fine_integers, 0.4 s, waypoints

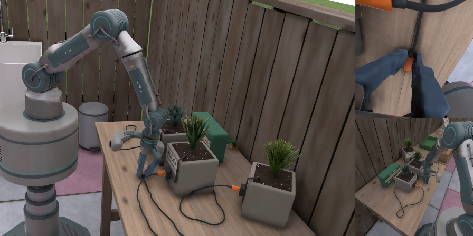R 290 -429 832, -14 5 -99, -94 30 14, 15. Base. Camera -322 -1451 1646, 54 73 -42, 83 -54 12
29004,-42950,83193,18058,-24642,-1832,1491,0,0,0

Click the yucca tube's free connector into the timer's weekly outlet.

29020,-42956,83842,18045,-24637,-1881,0,-1,0,2
